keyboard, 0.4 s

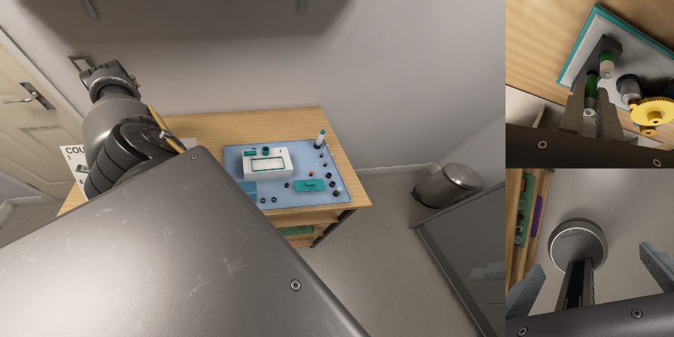R 408 341 -12, 0 100 0, 62 0 -78, 110. L -507 607 580, 13 94 -32, 93 0 38, 13. Base. Head 52 54. Camera 683, 0 81 59, 100 0 0

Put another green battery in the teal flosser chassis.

L> d1 f1 s1 x10
